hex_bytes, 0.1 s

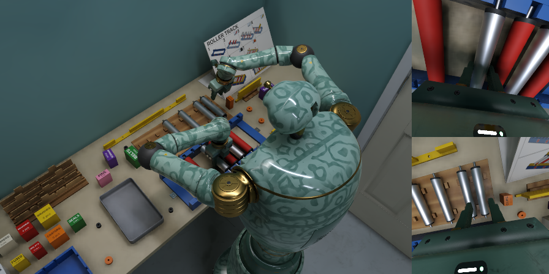R 66 1162 1155, -17 97 18, 74 0 67, 36. L 68 1240 849, 1 100 0, 73 0 68, 31. Base. Camera 2134, 1 79 62, 100 -1 0

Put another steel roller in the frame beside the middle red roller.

800800800800800800ABE80D80280180080080094A800800800
